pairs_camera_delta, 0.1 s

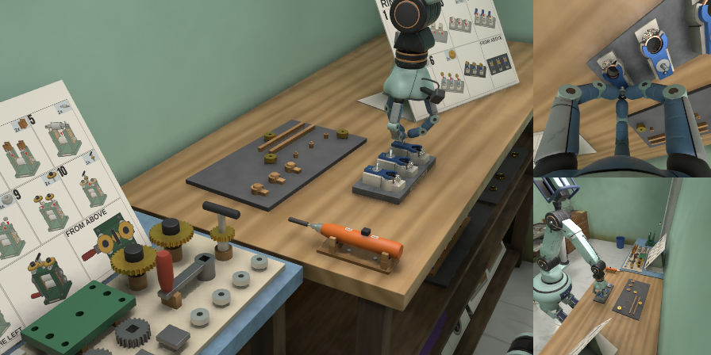R 275 -82 1290, 2 89 46, -99 -4 10, 12, tips 0 -13 133, 12 7 133, -12 7 132. Base. Camera 584, -2 -89 -46

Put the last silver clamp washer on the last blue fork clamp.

position x=+0 y=+4 z=+2 grip=-12 thumb thumb_x=+0 thumb_y=+3 thumb_z=-2 index index_x=-5 index_y=-3 index_z=-3 middle middle_x=+4 middle_y=-3 middle_z=-3 | base forward=+0 left=+0 turn_left=+0.0
